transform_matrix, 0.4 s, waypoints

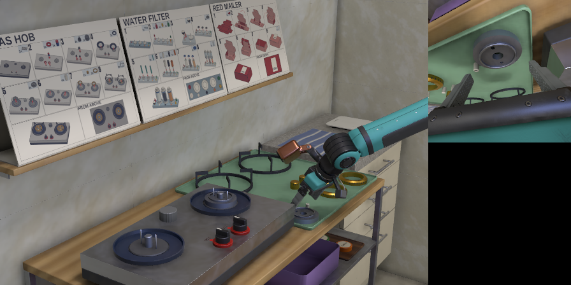R 593 254 61, 52 -13 -85, 24 97 0, 104. Camera -75 1906 831, 49 -81 -31, -86 -51 0
matrix: -0.822 0.236 0.519 0.593 0.198 0.972 -0.128 0.254 -0.534 -0.002 -0.845 0.061; gripper: 0.104

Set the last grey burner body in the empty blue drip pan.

matrix: -0.860 -0.247 0.447 0.592 -0.219 0.969 0.114 0.256 -0.461 0.000 -0.887 0.059
